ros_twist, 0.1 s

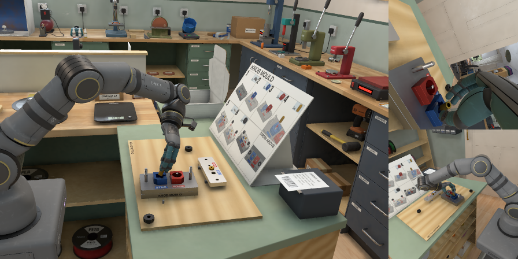R 446 37 934, -38 -23 -90, 1 -97 24, 20, tips 13 23 104, 20 55 105, 6 56 105. Base. Camera 305 -785 1398, 24 89 -39, 97 -23 5

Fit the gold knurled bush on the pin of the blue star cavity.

twist: {linear: {x: 0.000, y: 0.000, z: 0.000}, angular: {x: 0.00, y: 0.00, z: 0.00}}
gripper: {position: 0.012}
thumb: {thumb_x: 0.000, thumb_y: 0.000, thumb_z: 0.000}
index: {index_x: 0.000, index_y: -0.014, index_z: 0.000}
middle: {middle_x: 0.000, middle_y: 0.000, middle_z: 0.000}
cmd_vel: {linear: {x: 0.000, y: 0.000}, angular: {z: 0.00}}
